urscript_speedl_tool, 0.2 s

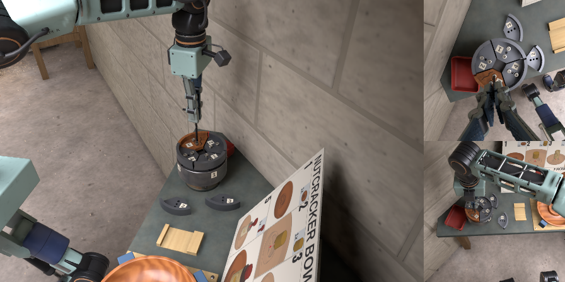R -48 476 702, 0 100 0, -34 0 -94, 4. Base. Camera 674, -1 62 78, 100 1 0

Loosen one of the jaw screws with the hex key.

speedl(in_tool([-0.001, -0.006, 0.001, -0.01, 0.01, 2.16]), a=5)
rq_move(255)
set_base([0.000, 0.000, 0.00])
